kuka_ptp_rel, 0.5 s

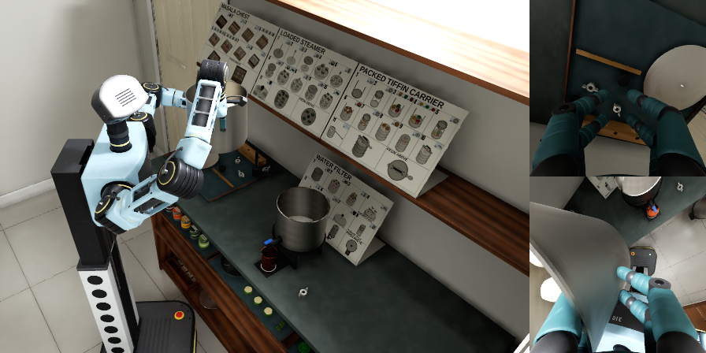R joints 130 19 -72 76 -51 108 -14, 364 -7 613, 1 29 -96, 0 -96 -29, 0, tips 19 -7 130, 19 6 130, -19 7 131, -19 -6 130. L joints 95 98 -108 102 -97 76 148, 373 528 166, 5 6 -100, -79 61 0, 23, tips 19 20 131, 19 -19 131, -19 -19 131, -19 19 131. Torso joints 812. Base. Camera 398 -1142 1317, 9 78 -62, 100 -7 5

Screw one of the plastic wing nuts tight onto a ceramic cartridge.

R: PTP_REL {A1 0.11, A2 0.20, A3 0.12, A4 0.37, A5 0.14, A6 -0.03, A7 0.26}
R: SET_middle({middle_x 0.0, middle_y 0.0, middle_z -2.0})
L: PTP_REL {A1 -10.09, A2 -21.56, A3 -1.56, A4 -40.64, A5 18.71, A6 -5.72, A7 -5.37}
L: GRIP(23.5)
